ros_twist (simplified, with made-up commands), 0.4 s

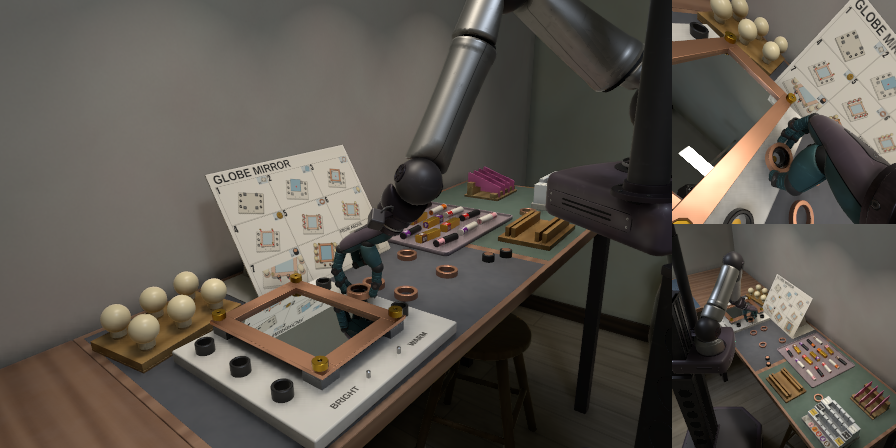R 182 521 49, 0 0 -100, 71 70 0, 40, tips 15 18 124, 24 73 125, 6 73 125, -10 43 56, -22 41 51. Base. Camera -599 739 436, 93 -22 -31, -24 -97 -6

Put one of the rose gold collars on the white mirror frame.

twist: {linear: {x: 0.002, y: -0.001, z: -0.013}, angular: {x: 0.00, y: 0.00, z: 0.00}}
gripper: {position: 0.025}
thumb: {thumb_x: 0.000, thumb_y: 0.000, thumb_z: 0.000}
index: {index_x: 0.000, index_y: 0.000, index_z: 0.000}
middle: {middle_x: 0.000, middle_y: 0.000, middle_z: 0.000}
ring: {ring_x: 0.000, ring_y: 0.000, ring_z: 0.000}
little: {little_x: 0.000, little_y: 0.000, little_z: 0.000}
cmd_vel: {linear: {x: 0.000, y: 0.000}, angular: {z: 0.000}}
